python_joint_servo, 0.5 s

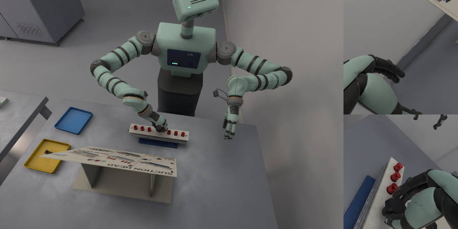R joints 87 53 -59 91 123 -75 0, 557 -68 966, -1 2 -100, 27 96 2, 24, tips 12 21 104, 20 57 105, 5 58 105. L joints 77 79 -49 125 69 -86 96, 568 223 1029, 38 -1 -93, -93 0 -38, 60, tips 12 -3 105, 20 -76 105, 5 -76 106. Torso joints 181. Base. Camera 936 2 1611, -58 -3 -81, -12 99 6
right.servo_j([1.524, 0.932, -1.022, 1.587, 2.141, -1.305, -0.001])
right.gripper.move(0.024)
right.move_thumb(0.012, 0.021, 0.104)
right.move_index(0.020, 0.057, 0.105)
right.move_middle(0.005, 0.058, 0.105)
left.servo_j([1.336, 1.370, -0.859, 2.189, 1.202, -1.497, 1.676])
left.gripper.move(0.060)
left.move_thumb(0.012, -0.003, 0.105)
left.move_index(0.020, -0.076, 0.105)
left.move_middle(0.005, -0.076, 0.106)
torso.move(0.181)
base.move(0.000, 0.000, 0.000)

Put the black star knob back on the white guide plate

right.servo_j([1.607, 0.997, -1.164, 1.783, 1.753, -1.185, 0.673])
right.gripper.move(0.009)
right.move_thumb(0.014, 0.036, 0.100)
right.move_index(0.018, 0.049, 0.103)
right.move_middle(0.005, 0.050, 0.102)
left.servo_j([1.336, 1.370, -0.859, 2.190, 1.203, -1.499, 1.677])
left.move_thumb(0.013, -0.003, 0.105)
left.move_index(0.020, -0.076, 0.106)
